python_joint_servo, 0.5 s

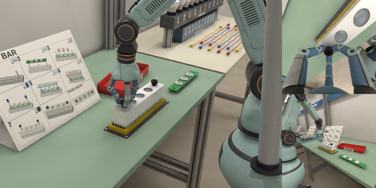R joints -21 13 115 -5 43 -167, 382 149 104, 1 0 -100, -98 -21 -1, 20, tips 0 -18 145, 16 8 145, -15 9 145. Torso joints 256. Base. Camera -145 1024 647, 42 -79 -45, -87 -49 5
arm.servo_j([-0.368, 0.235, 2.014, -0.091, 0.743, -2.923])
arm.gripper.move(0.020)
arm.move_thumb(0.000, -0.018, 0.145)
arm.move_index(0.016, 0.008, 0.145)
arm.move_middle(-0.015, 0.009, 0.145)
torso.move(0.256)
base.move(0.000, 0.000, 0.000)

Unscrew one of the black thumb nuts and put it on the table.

arm.servo_j([-0.367, 0.233, 2.014, -0.087, 0.743, -2.392])
arm.gripper.move(0.025)
arm.move_thumb(0.000, -0.022, 0.145)
arm.move_index(0.019, 0.010, 0.146)
arm.move_middle(-0.018, 0.010, 0.146)
